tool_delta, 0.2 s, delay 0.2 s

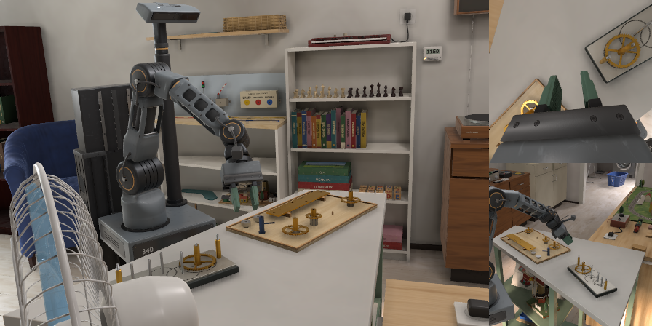R -16 380 1125, 11 78 -62, -98 -1 -19, 34. Base. Camera 512, -1 24 97, 100 5 0

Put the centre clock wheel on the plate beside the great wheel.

R461406469516499481500 B500500500
